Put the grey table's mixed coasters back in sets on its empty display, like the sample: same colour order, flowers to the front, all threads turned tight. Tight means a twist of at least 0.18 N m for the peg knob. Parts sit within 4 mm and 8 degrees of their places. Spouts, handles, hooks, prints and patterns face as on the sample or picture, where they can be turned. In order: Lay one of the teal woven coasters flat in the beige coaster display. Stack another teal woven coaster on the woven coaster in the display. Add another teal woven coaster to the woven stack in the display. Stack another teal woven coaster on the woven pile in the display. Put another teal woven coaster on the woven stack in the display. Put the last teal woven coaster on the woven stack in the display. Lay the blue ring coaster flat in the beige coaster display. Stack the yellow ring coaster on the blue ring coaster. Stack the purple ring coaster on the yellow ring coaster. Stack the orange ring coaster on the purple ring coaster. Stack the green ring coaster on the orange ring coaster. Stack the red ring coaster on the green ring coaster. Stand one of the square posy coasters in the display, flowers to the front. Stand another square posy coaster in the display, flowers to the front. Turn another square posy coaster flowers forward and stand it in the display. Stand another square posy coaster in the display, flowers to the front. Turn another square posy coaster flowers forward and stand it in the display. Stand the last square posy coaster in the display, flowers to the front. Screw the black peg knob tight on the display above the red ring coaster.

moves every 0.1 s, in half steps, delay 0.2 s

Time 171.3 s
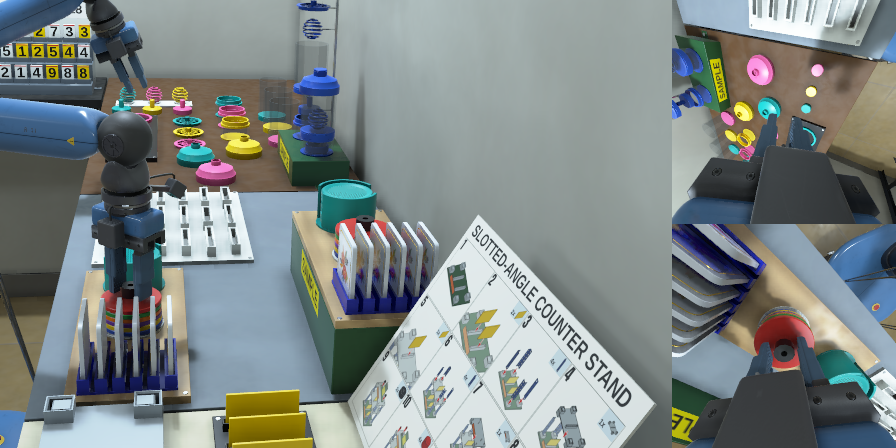C522 R429645535500600500404500529038e352577553 L397609706533592520408536488022e311577656

R500500500500388500500
R500500500500386500500
R498500501500388500500
R498500501500388500500
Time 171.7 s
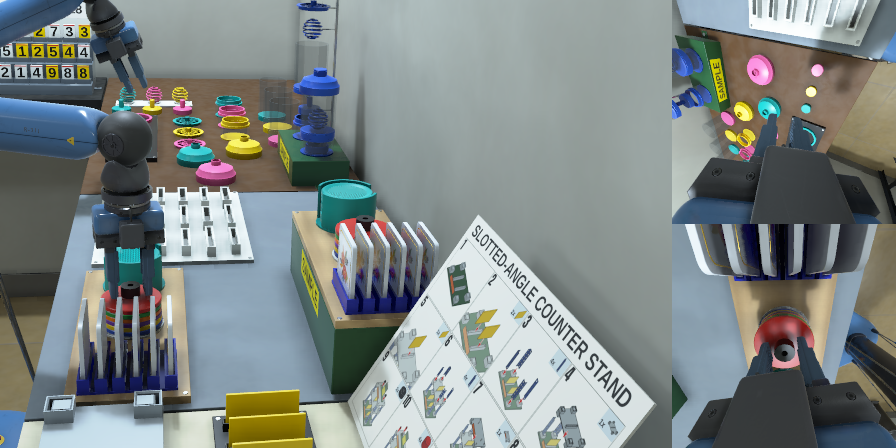C522 R430645535500600500415500447038e352577553 L397609706533592520408536488022e311577656

R500498500500388500500
R500498500500388500500
R500500500500388500500
R500500500500388500500
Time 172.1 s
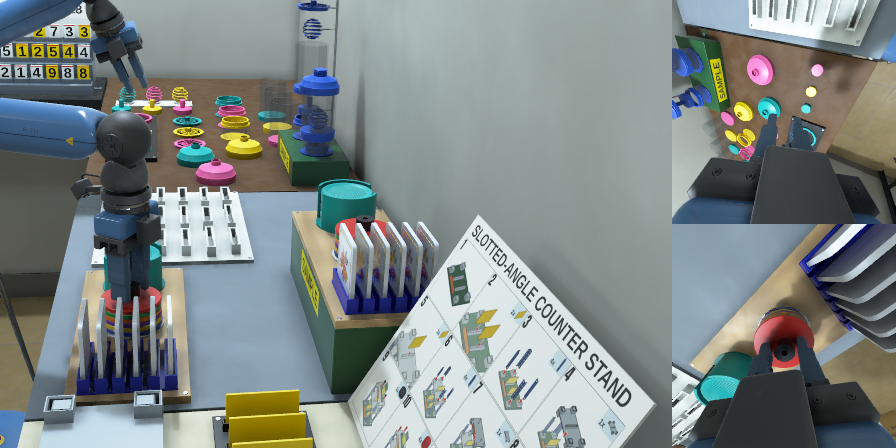C522 R429645535500600500484500401038e352577553 L397609706533592520408536488022e311577656

R500498500500388500500
R500498500500388500500
R500500500500386500500
R500500500500388500500
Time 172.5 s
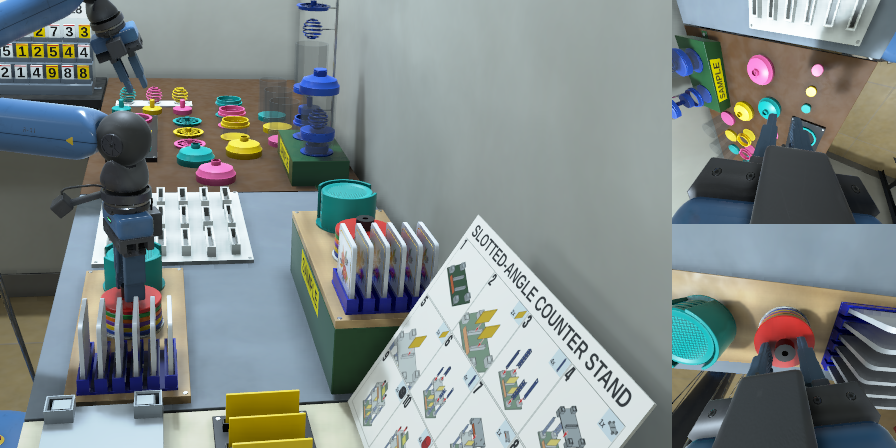C522 R429645535500600500564500423038e352577553 L397609706533592520408536488022e311577656

R500500500500388500500
R499500498499388498500
R499500498499394498500
R500498500500422500500
